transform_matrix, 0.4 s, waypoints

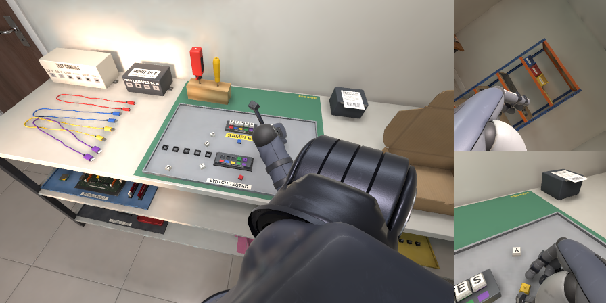R 337 -607 877, 49 -23 -84, -42 -91 0, 10, tips 15 29 125, 16 65 125, 7 43 74, -10 40 66, -21 39 59. L 580 296 1396, 96 -24 13, -24 -97 -3, 96, tips 15 12 123, 21 -106 124, 4 -106 125, -13 -107 122, -28 -104 102. Base. Head -52 50. Camera 97 -61 1480, 39 -50 -77, -79 -61 0
right matrix: 0.759 -0.423 0.494 0.337 -0.355 -0.906 -0.230 -0.607 0.545 -0.001 -0.838 0.877; gripper: 0.010; thumb: 0.015 0.029 0.125; index: 0.016 0.065 0.125; middle: 0.007 0.043 0.074; ring: -0.010 0.040 0.066; little: -0.021 0.039 0.059
left matrix: -0.131 -0.240 0.962 0.580 0.003 -0.970 -0.241 0.296 0.991 -0.028 0.128 1.396; gripper: 0.096; thumb: 0.015 0.012 0.123; index: 0.021 -0.106 0.124; middle: 0.004 -0.106 0.125; ring: -0.013 -0.107 0.122; little: -0.028 -0.104 0.102
base: 0.000 0.000 0.000
head: -0.909 0.879

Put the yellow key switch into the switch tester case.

right matrix: 0.760 -0.423 0.494 0.337 -0.355 -0.906 -0.230 -0.607 0.545 -0.001 -0.839 0.870; gripper: 0.000; thumb: 0.015 0.038 0.124; index: 0.016 0.058 0.125; little: -0.021 0.039 0.058
left matrix: -0.131 -0.240 0.962 0.580 0.003 -0.970 -0.241 0.297 0.991 -0.028 0.128 1.396
